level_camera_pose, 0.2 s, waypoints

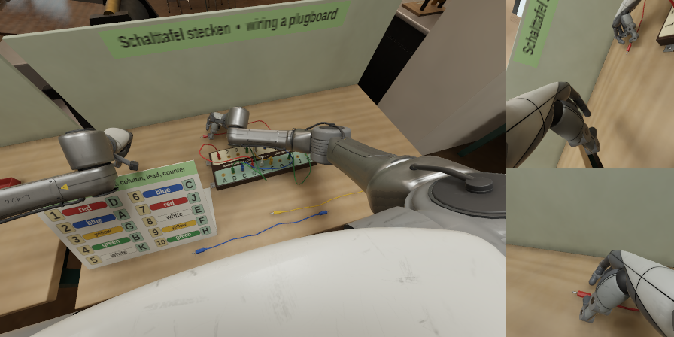R -206 670 591, -55 82 -15, -26 0 97, 12, tips 16 31 122, 18 71 123, 7 47 80, -11 43 71. L -424 516 354, -44 90 1, -3 0 -100, 12, tips 16 -30 122, 18 -71 124, 7 -47 80, -11 -43 71. Base. Head -17 59. Camera 1499, 0 86 51, 100 0 0
R448667398445582485474500597012t500500500i500500500m500500500r500500500 L394629339456590501497500400012t500500500i500500500m500500500r500500500 B500500500 E500500

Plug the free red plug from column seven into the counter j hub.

R447672398445582485475500597012m499500500 E501500
